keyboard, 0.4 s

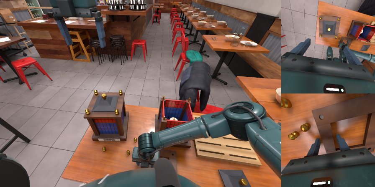R 22 623 190, 0 100 0, 99 0 -16, 54. L -183 128 402, 0 100 0, 99 0 -17, 110. Base. Camera 638, 0 66 75, 100 0 0

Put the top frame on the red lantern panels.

R> a1 f2 s1 x40
